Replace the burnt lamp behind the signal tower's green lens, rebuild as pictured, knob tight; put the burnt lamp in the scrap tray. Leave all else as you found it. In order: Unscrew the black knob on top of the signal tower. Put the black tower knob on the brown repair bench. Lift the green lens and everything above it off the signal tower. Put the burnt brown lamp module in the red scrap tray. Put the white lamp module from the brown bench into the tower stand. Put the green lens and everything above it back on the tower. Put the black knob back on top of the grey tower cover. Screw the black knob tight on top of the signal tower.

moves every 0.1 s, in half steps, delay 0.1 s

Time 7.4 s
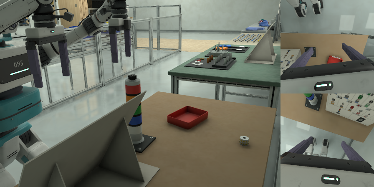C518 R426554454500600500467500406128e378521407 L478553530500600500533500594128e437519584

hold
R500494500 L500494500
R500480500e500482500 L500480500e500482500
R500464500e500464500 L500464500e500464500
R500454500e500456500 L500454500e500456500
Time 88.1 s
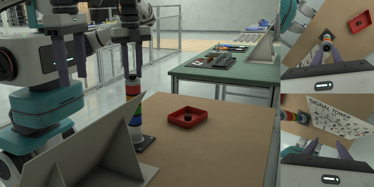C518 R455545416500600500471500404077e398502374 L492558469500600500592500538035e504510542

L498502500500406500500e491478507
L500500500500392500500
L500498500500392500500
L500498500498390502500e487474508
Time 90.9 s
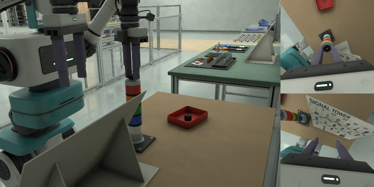C518 R455545416500600500471500404077e398503374 L492558470500600500554500416029e484482544

L504500499500610500500
L504500499498610500494
L504500499498610500500
L504500499498612500500e524526504
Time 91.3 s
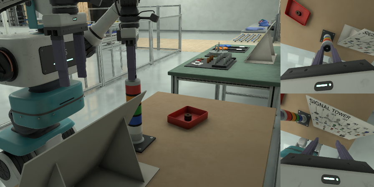C518 R455544416500600500471500404077e398503374 L492558470500600500474500403029e491489545

L504500499498612500500
L505500497498610500500
L505500497498610500500e516522500
L505500497498610500500
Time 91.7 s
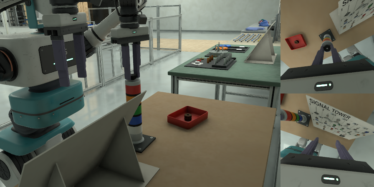C518 R455544416500600500471500404077e398502374 L492558470500600500416500445029e495494544

L505500497498610500500e516522500
L505500497498612500500
L505500497498612500500
L503500496500610500500e514526498
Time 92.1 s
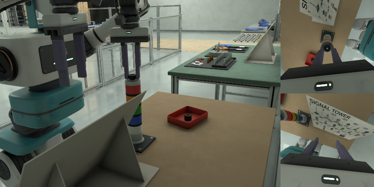C518 R455544416500600500471500404077e398502374 L492558470500600500407500536029e499500544

L502500498500610500500
L502500498500612500500
L502500498500612500500e511524496
L502500498500610500500
